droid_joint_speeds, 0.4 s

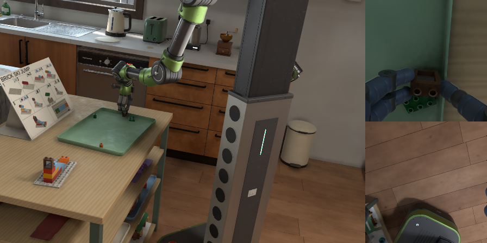R joints 67 4 89 40 -96 81, 307 -570 98, 4 -6 -100, -83 -56 0, 126, tips 0 -75 146, 12 74 147, -12 74 147. L joints 9 15 67 39 -66 106, 584 232 49, 0 0 -100, 59 -81 0, 26, tips 0 22 145, 12 -22 146, -12 -22 146. Torso joints 771. Base. Camera -1173 1130 814, 75 -54 -38, -54 -83 12

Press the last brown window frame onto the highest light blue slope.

[0.00, 0.00, 0.00, 0.00, 0.00, 0.00, 0.00, 0.000, 0.000, 0.000, 0.000, 0.000, 0.000, 0.000, 0.000, 0.000, 0.21, -0.63, 1.18, 0.09, 0.17, 0.07, 0.91, 0.000, -0.003, -0.003, 0.000, 0.003, -0.002, 0.000, 0.003, -0.002, 0.000, 0.000, 0.000, 0.000]
